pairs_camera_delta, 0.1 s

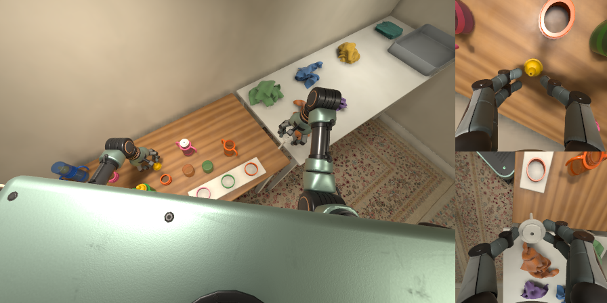R 254 -57 732, -13 41 90, -68 -70 22, 36, tips 0 -27 145, 12 27 146, -12 27 146. L -374 55 865, 8 30 95, -51 83 -22, 29, tips 0 23 145, 12 -22 147, -12 -22 146. Base. Camera 874, 0 -42 -91

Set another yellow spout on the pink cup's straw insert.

R: position x=+0 y=+0 z=+0 grip=-15 thumb thumb_x=+0 thumb_y=+13 thumb_z=-3 index index_x=+0 index_y=-10 index_z=-2 middle middle_x=+0 middle_y=-9 middle_z=-2 | L: position x=+0 y=+1 z=+1 grip=-1 thumb thumb_x=+0 thumb_y=+0 thumb_z=+0 index index_x=+0 index_y=+0 index_z=+0 middle middle_x=+0 middle_y=+0 middle_z=+0 | base forward=+0 left=+0 turn_left=+0.0
